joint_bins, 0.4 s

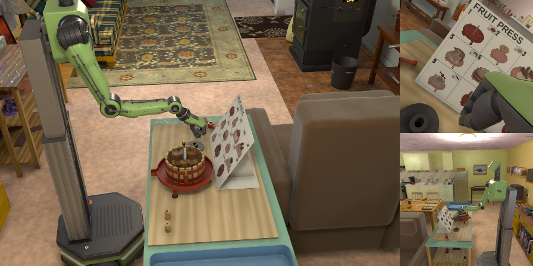R joints 13 4 76 -52 6, 569 -197 124, 2 0 -100, 99 -10 2, 0, tips 15 41 125, 16 53 126, 7 43 74, -10 40 66. Torso joints 929. Base. Camera 263 -1842 1292, 15 81 -57, 98 -20 -1

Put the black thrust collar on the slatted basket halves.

125 119 118 143 150 71 128 105 128 126 152 128 128 129 128 128 128 128 128 128 128 128
